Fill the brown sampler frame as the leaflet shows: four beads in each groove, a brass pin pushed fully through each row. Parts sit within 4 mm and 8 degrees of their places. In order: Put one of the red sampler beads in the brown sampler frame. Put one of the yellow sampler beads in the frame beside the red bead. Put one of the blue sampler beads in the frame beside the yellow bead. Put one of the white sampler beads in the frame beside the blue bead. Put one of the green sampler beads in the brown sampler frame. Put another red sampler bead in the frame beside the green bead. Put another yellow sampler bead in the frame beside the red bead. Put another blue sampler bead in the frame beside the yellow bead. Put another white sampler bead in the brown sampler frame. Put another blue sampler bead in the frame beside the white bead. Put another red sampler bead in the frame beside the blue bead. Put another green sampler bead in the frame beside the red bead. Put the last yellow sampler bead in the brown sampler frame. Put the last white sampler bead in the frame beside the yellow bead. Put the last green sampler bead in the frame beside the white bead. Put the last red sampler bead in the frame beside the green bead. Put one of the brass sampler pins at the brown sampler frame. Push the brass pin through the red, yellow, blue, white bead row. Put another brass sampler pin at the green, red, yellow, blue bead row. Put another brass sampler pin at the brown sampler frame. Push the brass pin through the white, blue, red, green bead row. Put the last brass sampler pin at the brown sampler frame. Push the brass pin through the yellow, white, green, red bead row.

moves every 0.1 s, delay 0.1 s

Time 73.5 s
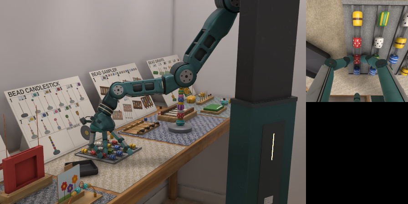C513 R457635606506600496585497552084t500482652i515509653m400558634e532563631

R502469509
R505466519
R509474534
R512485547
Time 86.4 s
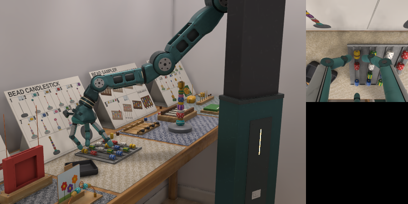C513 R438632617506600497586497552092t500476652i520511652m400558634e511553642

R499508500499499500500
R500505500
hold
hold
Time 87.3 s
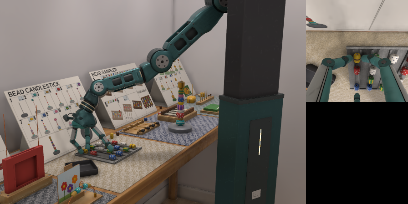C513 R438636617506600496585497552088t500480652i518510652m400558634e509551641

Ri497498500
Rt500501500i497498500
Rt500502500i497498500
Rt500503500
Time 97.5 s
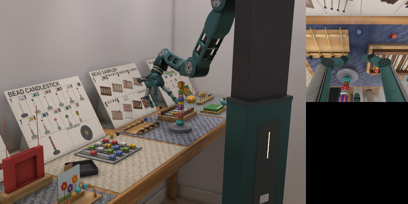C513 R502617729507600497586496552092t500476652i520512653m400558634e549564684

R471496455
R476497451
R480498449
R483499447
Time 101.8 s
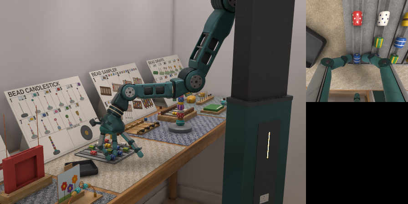C513 R467636601506600496585497552092t500476652i520512653m400558634e540569634

Rt500505500i496498500
Ri496498500
Ri496498500
Rt500501500i496498499
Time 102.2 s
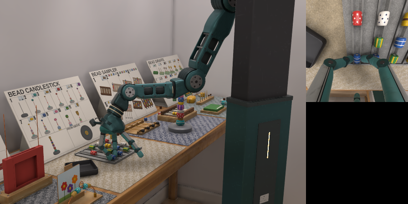C513 R467636601506600496585497552086t500481653i517510653m400558634e540569634

Rt500502500i494497498
Rt500503499i493496497
Rt500504499
Rt500505498
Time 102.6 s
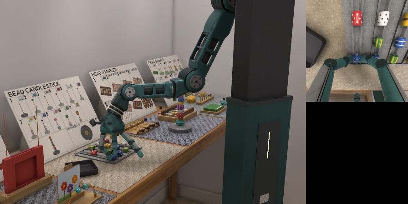C513 R467636601506600497585497552084t500481653i515508653m400558634e540569634

hold
hold
R500489500
R500477502
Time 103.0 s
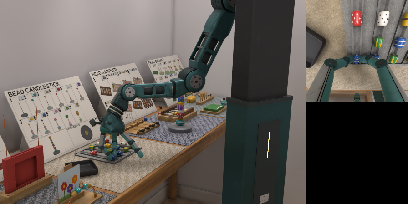C513 R467636601506600497585497552084t500482653i515508653m400558634e540569634

R501470510
R503469521
R505476535
R507485547
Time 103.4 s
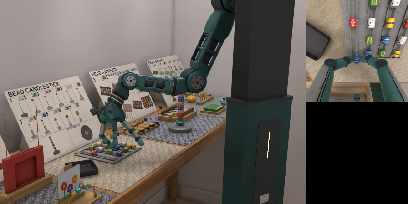C513 R468624605505600496585497552084t500482653i514508653m400558634e542570636

R508490553
R508492553
R508494553501500499500
R508495553
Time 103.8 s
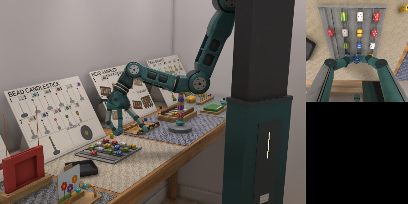C513 R471618630505600496585497552084t500482653i514508653m400558634e548573646

R508496553
R508497553
R509498553
R510498553
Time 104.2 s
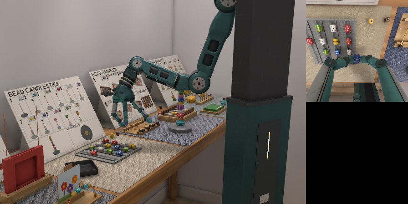C513 R475617653506600496585497552084t500482653i514508653m400558634e550573652

R510498553
R510499553
R511499552
R512500552
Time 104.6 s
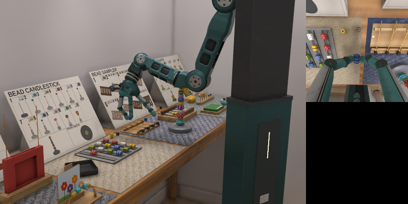C513 R480616676506600496585497552084t500482653i514508653m400558634e549572660

R512500553
R513500553
R515500551
R516500551
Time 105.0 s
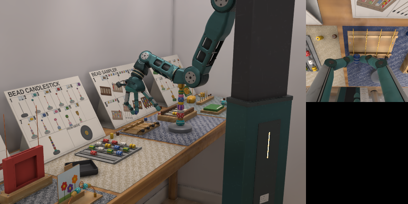C513 R486616698506600496585497552084t500482653i514508653m400558634e547569670

R518501550
R522503549
R526504546
R531505543
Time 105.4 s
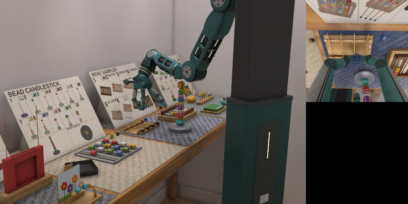C513 R493617717506600496585497552084t500482653i514508653m400558634e547566679

R536506538
R540507534
R543508530
R544508527
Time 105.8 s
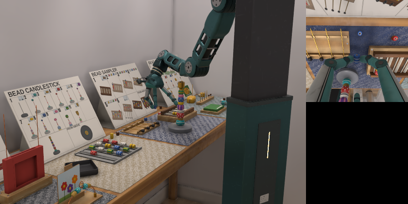C513 R511620736505600496585497552084t500482653i514508653m400558634e554563689

R538507522
R529506517
R518505510
R509504505
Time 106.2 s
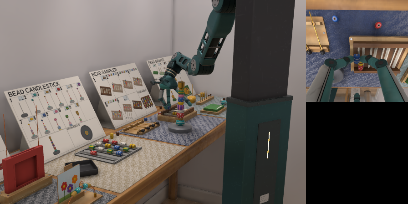C513 R525623744505600497585497552084t500482653i514508653m400558634e558561693

hold
hold
hold
hold
hold
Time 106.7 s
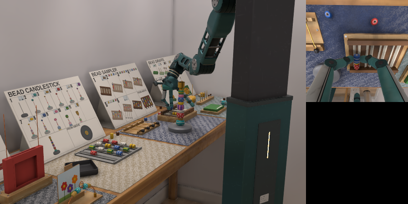C513 R527624746506600497585497552084t500482653i514508653m400558634e559561694

R501505500
R501510499
R500511499
R500509500500501499500
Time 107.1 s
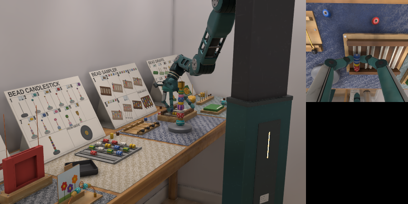C513 R528626745506600497585497552084t500482653i514508653m400558634e559561694

R501506500
R501504499
R502503499
R502501499
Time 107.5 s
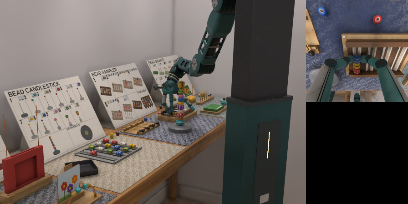C513 R528629745507600497586496552084t500482653i514508653m400558634e559561694

hold
hold
hold
Rt500496499i503502500
